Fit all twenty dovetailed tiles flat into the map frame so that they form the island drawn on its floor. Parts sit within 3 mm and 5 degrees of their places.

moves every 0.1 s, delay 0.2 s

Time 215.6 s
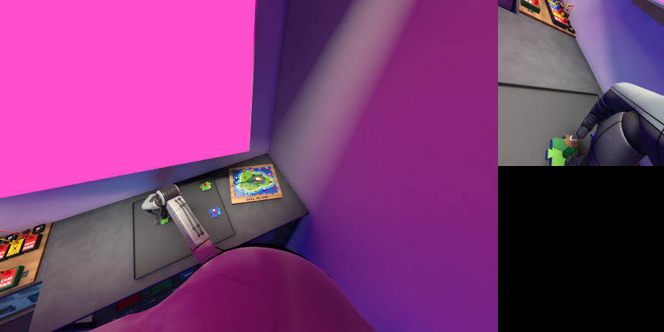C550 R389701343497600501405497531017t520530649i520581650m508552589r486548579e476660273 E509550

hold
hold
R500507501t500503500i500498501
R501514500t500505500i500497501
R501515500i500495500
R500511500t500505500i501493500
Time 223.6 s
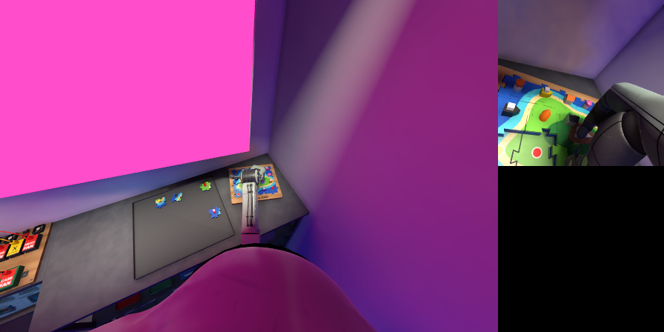C550 R509704395503600506535494594020t520530649i520585649m508553583r486551573e501662277 E509550

R482487500499494496500m499500503r500498504
R468495499498490493500i500498500
R453499498498487491500m500500502r500500502
R442501498498484489500r500500501
R437502497499481487500
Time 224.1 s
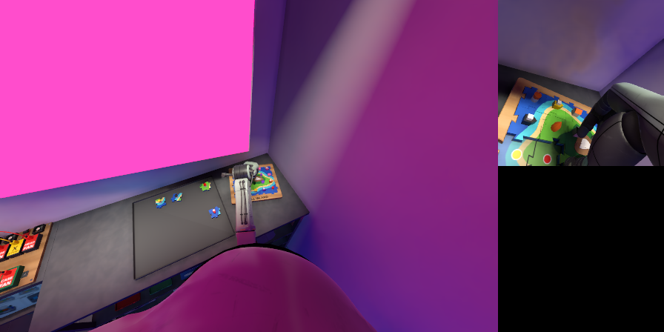C550 R495698395512599504520494598019t520529649i520583650m508552588r487548579e496662279 E509550

R436502496500481486500
R436503496500481487500
R436504496501481488500
R437506496503481488500
R439506496504482488500
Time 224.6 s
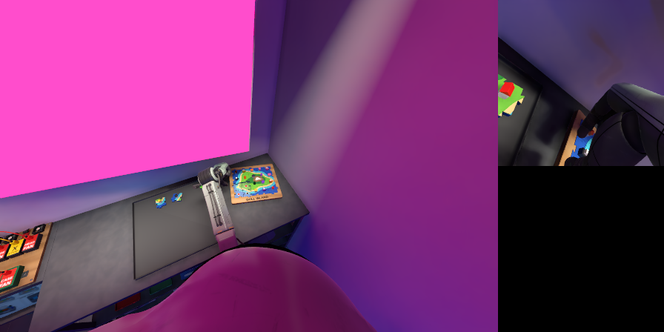C550 R461699394535593512483494598019t520529649i520583650m508552589r487548580e485660280 E509550

R449505495503484491500
R461503496503488494500
R477502498502493496500
R489502499501496498500
hold
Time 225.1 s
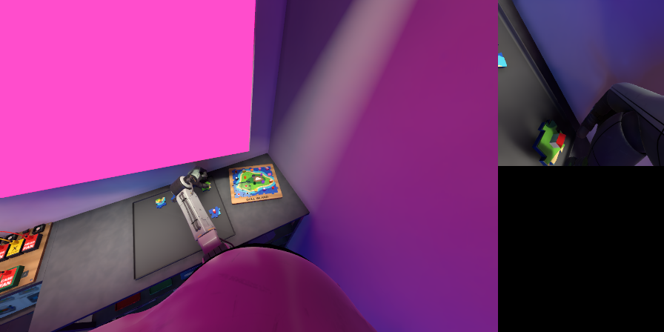C550 R436701393546585527457494590019t520529649i520583650m508552589r487548580e476658281 E509550

hold
R500499501
hold
R500501500t499502500i500499500
R500508500t500505500i501495500
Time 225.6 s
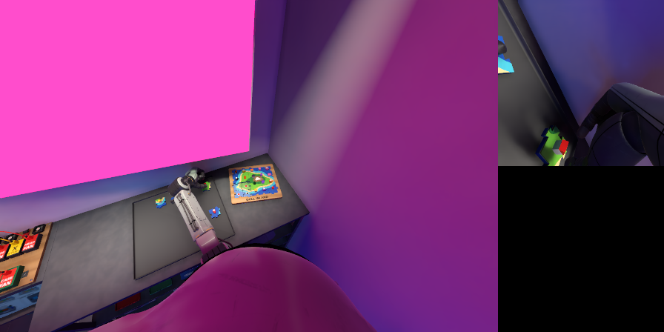C550 R435701393545585528456494589019t520529649i520583650m508552589r487548580e475657281 E509550

R500514500t500505500
R500515500t500505500i500495500
R500512500t500504500i500496500
R500507499t500504500i500496500
R500503500t500504500i501495500
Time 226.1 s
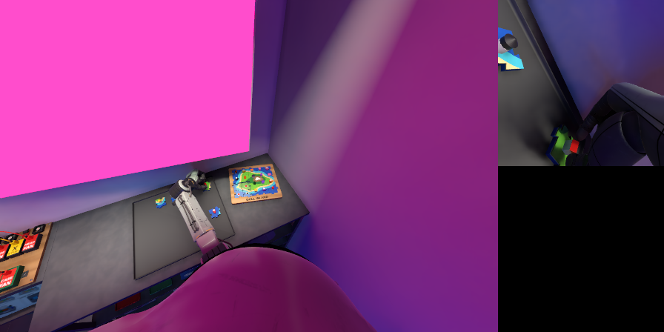C550 R435708393546585528456494590009t520536649i521577650m508552589r487548580e475657281 E509550

Rt500504500i501495500
R501500500t500504500i501495500
Rt500502499i500497499
Rt501507498i501494498m500500498r500500498
Rt501508497i501493497m500500496r500500496
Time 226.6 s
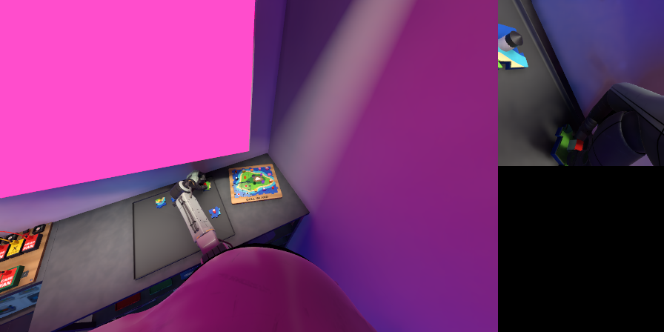C550 R435708393545585528456494590004t519539649i521573651m508552589r487548580e475658281 E509550

Rt501505499i501496499
Rm500500496r500500496
Ri500496499m500500496r500500497
R500499500m500500496r500500497
R500497500m500500497r500501497
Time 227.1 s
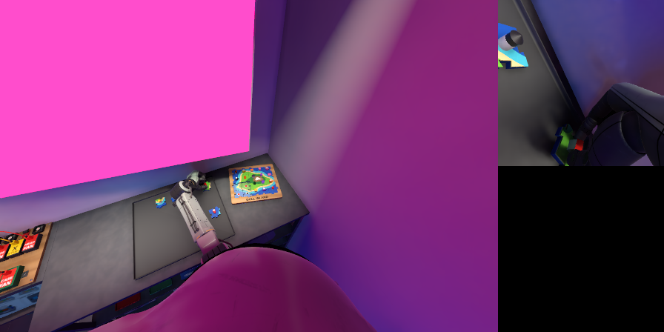C550 R435708393545585528456494590004t520540649i522573650m508552584r487548574e475658281 E509550

R500491500
R500485500
R500479500
R500476500
R500478500
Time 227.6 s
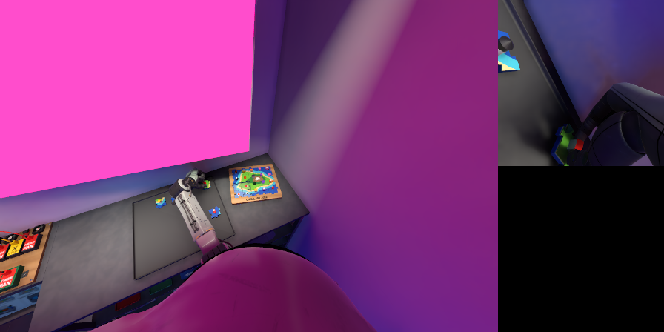C550 R435702393545585528456494589004t520539649i521572650m508552581r487549571e475658280 E509550

R500483500
R500491500
hold
hold
R500500499500501500500
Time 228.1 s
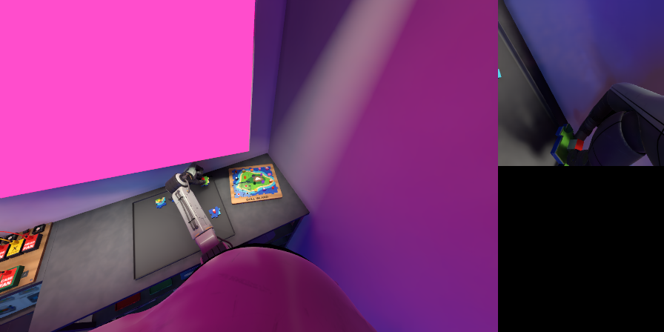C550 R435695393545585528456494589004t520539649i521572650m508552581r487549571e475657281 E509550

R500500496500504500500
R499500488500509500500
R499499480499515500500
R499499472499522499500m500501499r500501499
R499500467499527499500t500506498i501494498m500501498
R499500464499528499500t500507498i501493498m500501497r500501498
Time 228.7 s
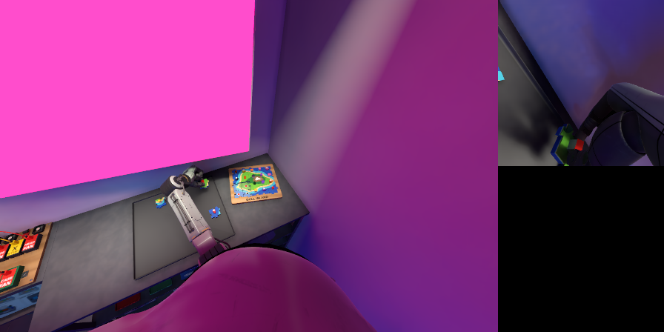C550 R435695386549585519473495596004t520539649i521572650m508552581r487549571e471657280 E509550

R499500465499527499500t500509498i501492498m500501497r500501498
R500502472498523499500t501510497r500501498
R500507479498518499500t501511497i502490497m500500498r500501498
R500517488499511499500t501510497
R501526494499505499500t501511497i502488496
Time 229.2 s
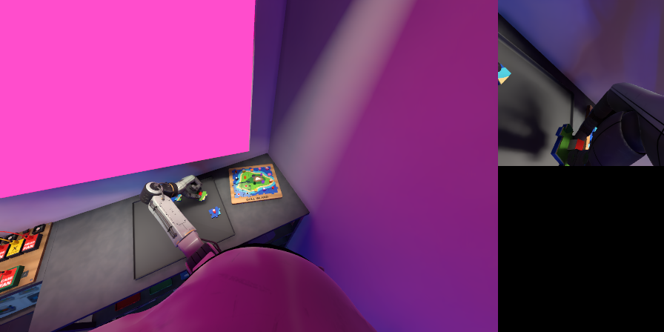C550 R435695368553585495516496599004t519540649i521572650m508554577r486551569e464654280 E509550

R500523498
R500515500
R500509500
R500507500t501508498i501493498
Rt500505499i500496499m500500501r500500501
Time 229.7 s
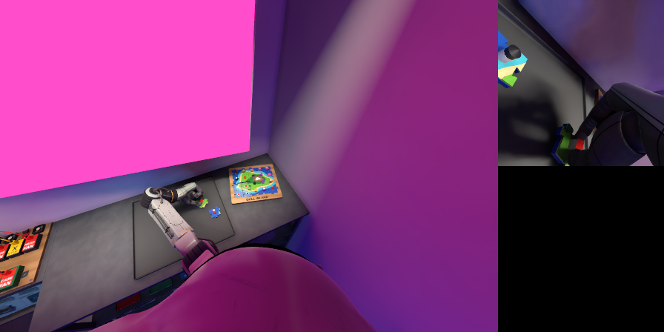C550 R435706364553584488527496596003t519540648i522571650m509554576r486552567e462652281 E509550

Rt501505499m500500502r500499502
Rm500500503
Ri501495499r500499502
Rt501504499i501496499
R500502500t500501500i500499500m500500499r500500499
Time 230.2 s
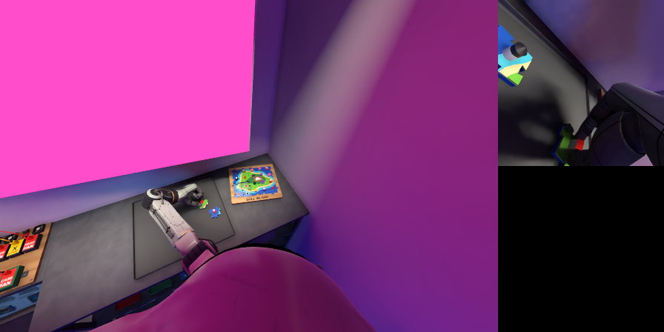C550 R435707365553584489527496596004t520540649i521572650m509554578r486551569e462652281 E509550

R500503500t500499500i499500500
R500502500i500501500
R500501500t500499500
Rt500499500i500501500
Rt500497500i499503500
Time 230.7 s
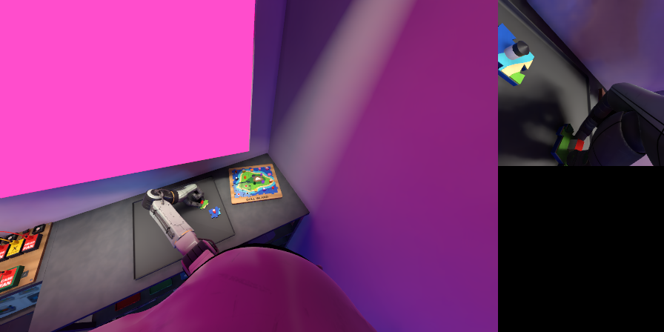C550 R435708365553584489527496596006t520538649i521573651m509554578r486551569e462652281 E509550

Rt500493500i499507500m500500502r500499503
R500498500t500492500i499508500m500498505r500499506
R500494500m500499504r500499507
R501489499m500497506r500499507
R501480499500499500500r500499505
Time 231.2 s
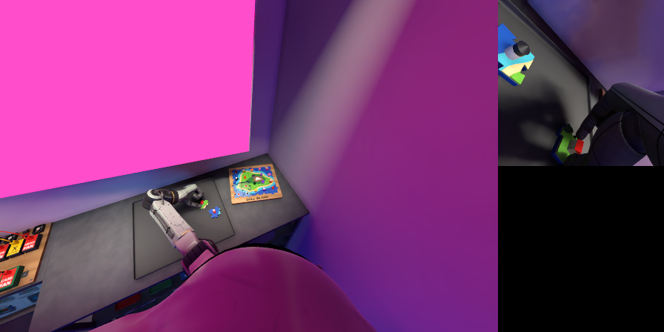C550 R435708365553584489527496596016t519531649i520581650m509552581r487549573e462652281 E509550

R500475500500498501500m499499504
R500482500500493503500
R501492499501488504500m500501502r500500501
R502498497501481506500m500501502
R502499497500476509500m500501502
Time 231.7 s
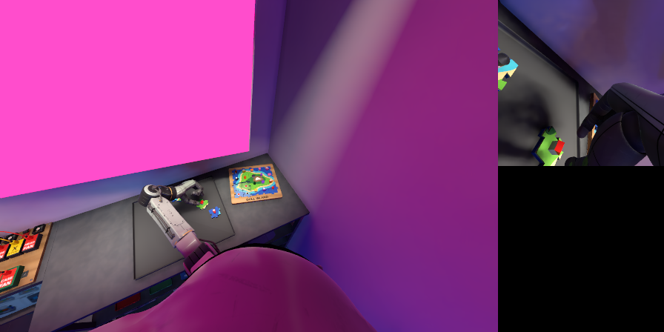C550 R435698365551586493519497598018t519529649i520583651m508551586r487548579e466656277 E509550

R503500498499473510500
R504500499499472510500m500501502
R504501499498472510500
R503501499496472510500
R503502499495473510500
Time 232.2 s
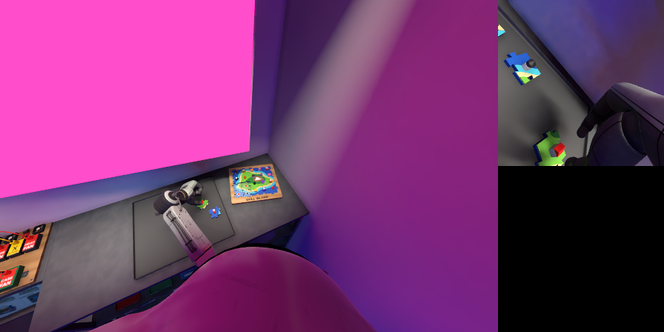C550 R435698364536593512477497597019t519529649i520583651m508552589r487548580e481663266 E509550

R503503500495474509500
R503504501494474508500
R502503502493474508500
R502503502492474507500
R502504502491474506500
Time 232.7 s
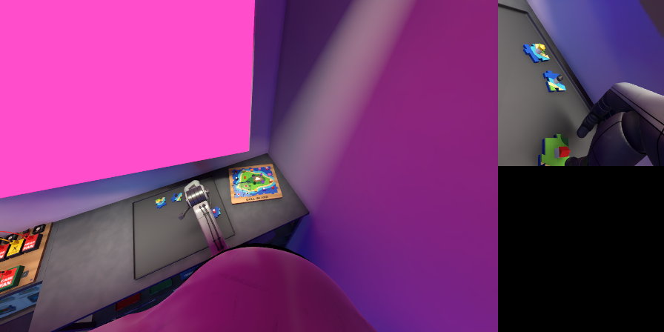C550 R435700364510598515428497569019t519529649i520583651m508552590r487548580e491665264 E509550

R501503502491476505500
R501502502493480504500
R501502501495487502500
R501501500497493501500
R500500500498497501500
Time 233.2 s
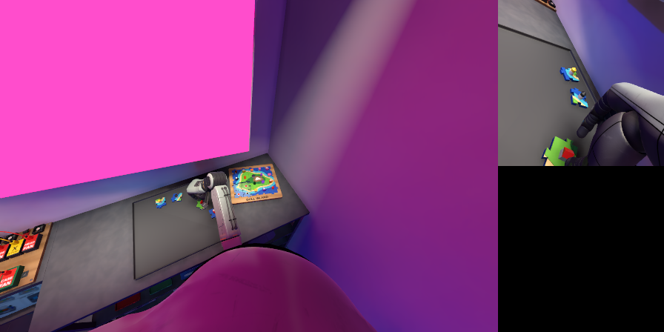C550 R435701364497600504406496533019t519529649i520583651m508552590r487548580e491662277 E509550

R500500500
hold
hold
R500501500t500501500i500497500
R501508500t500505500i500494500
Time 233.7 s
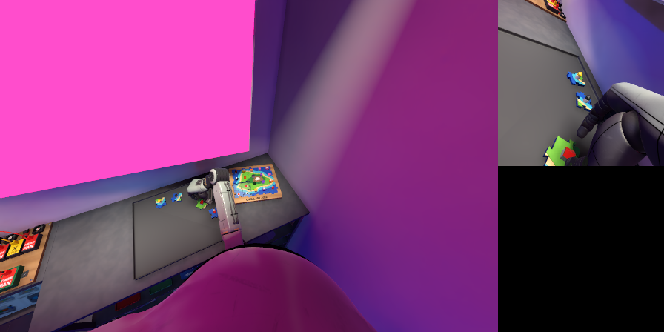C550 R436701364496600501404496529019t519529649i520583651m508552590r487548580e491661279 E509550

R501514500t500506500i500493500
R501515499t500505500i501493500
R500512500t500505500i501493500
R500508500t500504500i501493500
Rt500505500i501493500
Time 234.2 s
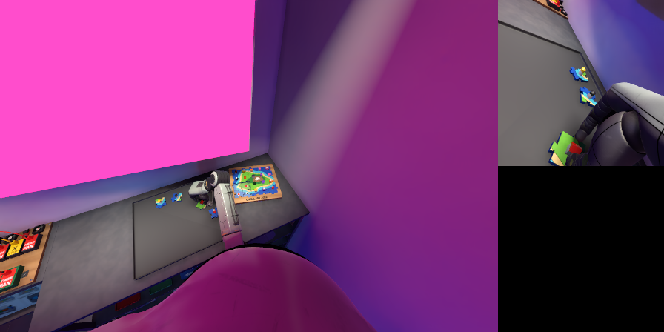C550 R436707364496600501404496529008t519536649i521574651m508552590r487548580e491662278 E509550

Rt500505500i501493500
Rt500503499i500496498
Rt501507498i501492497m500500498r500500498
Rt501511496i502488495m500499496r500500496
Rt501512496
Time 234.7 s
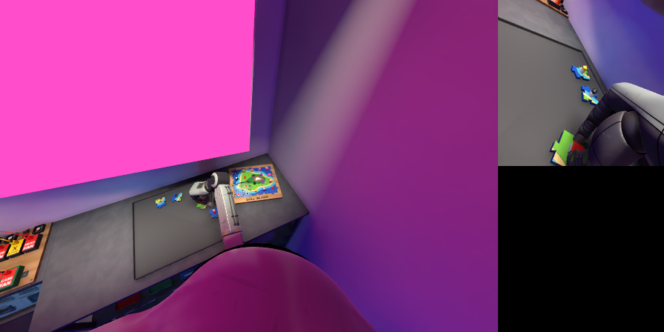C550 R436708364496600501404496529003t519538649i521569651m508552590r487548580e491662278 E509550

Rt501512497i502487496m500500496r500500496
Rm500500496r500500497
Rm500500496r500500497
R500499500m500500496r500501497
R500497500
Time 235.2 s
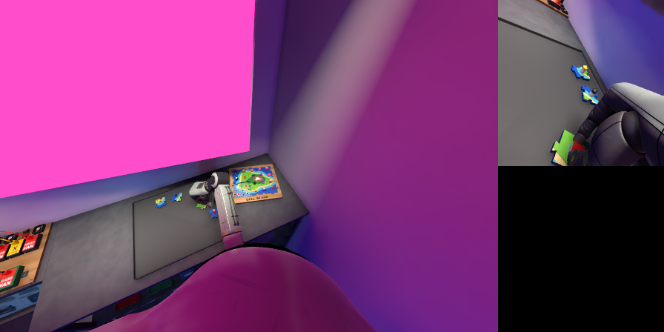C550 R436708364496600501404496529001t519539649i522568651m508552583r487549573e491662278 E509550

R500491500m500500496r500501497
R500485500
R500480500m500501497r500501497
R500476500
R500478500
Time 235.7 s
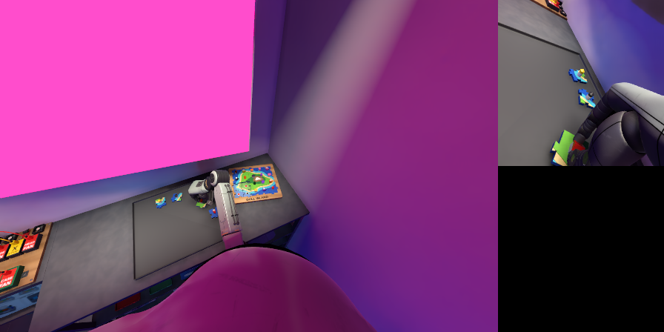C550 R436703364496600501404496529001t519539649i522568651m508552578r487550570e491661278 E509550

R500483500m500501498r500501499
R500491500
hold
hold
R502499501500501500500
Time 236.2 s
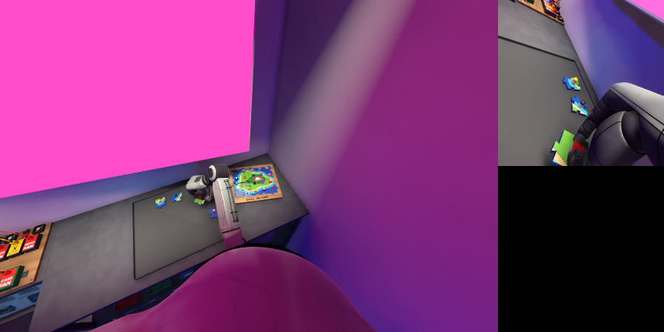C550 R436695364496600501404496529002t519539649i522568651m508554575r486551567e491661280 E509550

R506499503500503500500
R516499508500509500500
R527500513499516500500
R538500519499522500500
R546500523500527500500
R550500524500529500500t502512496i502488496
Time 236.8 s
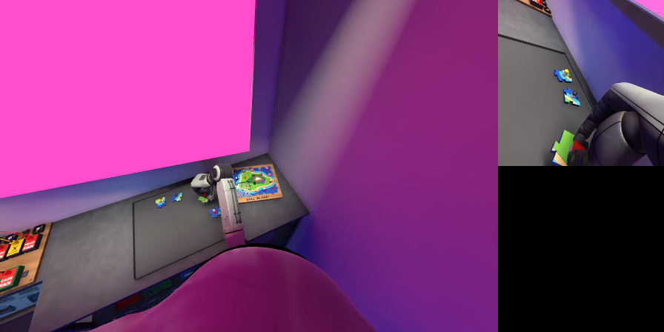C550 R443694368496600501409496542002t519539649i522568651m508554575r487551567e493661278 E509550

R550500525499529500500
R551500525499530499500
R551500526500530499500
R550500525500530500500
R548500524500529500500
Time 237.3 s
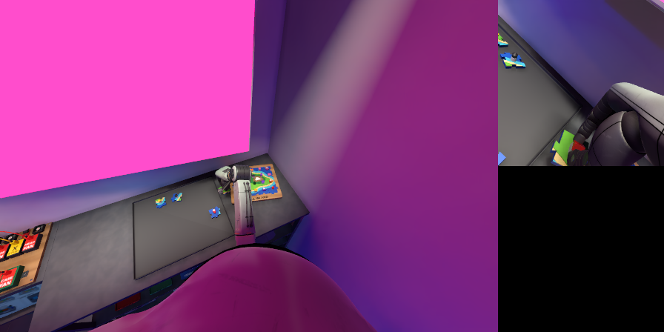C550 R470694381496600501444497583002t519539648i522568651m508554575r487551567e499663276 E509550

R542500521500524499500
R533502517500519499500
R520511510500513499500
R509518505501506499500
R503518501501502499500
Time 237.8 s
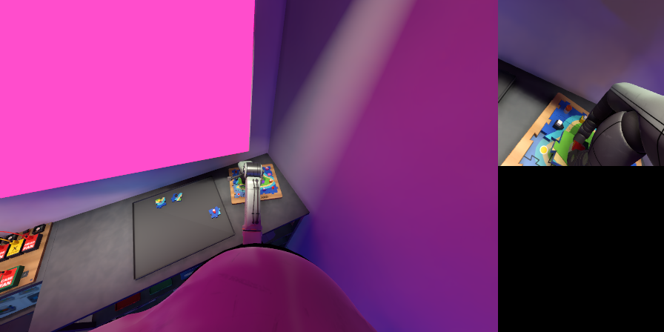C550 R495695393495600502492498600002t519539648i522568651m508554575r487551567e502661279 E509550

R500513500
R499507500
R500502500
hold
hold
